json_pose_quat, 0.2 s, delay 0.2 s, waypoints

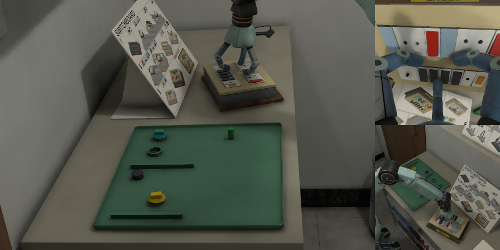R 415 -423 67, 14 -9 -99, 22 97 -6, 50, tips 0 -32 132, 30 17 133, -28 16 133. Base. Camera 293 1327 770, 15 -88 -45, -99 -12 -9
{"arm": {"position": [0.415, -0.423, 0.067], "rotation": [0.074, 0.108, 0.991, -0.037], "gripper": 0.050, "thumb": [0.000, -0.032, 0.132], "index": [0.030, 0.017, 0.133], "middle": [-0.028, 0.016, 0.133]}, "base": [0.000, 0.000, 0.000]}

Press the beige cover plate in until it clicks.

{"arm": {"position": [0.431, -0.414, 0.071], "rotation": [0.100, 0.104, 0.989, 0.042], "gripper": 0.049, "thumb": [0.000, -0.033, 0.133], "index": [0.029, 0.017, 0.133]}}
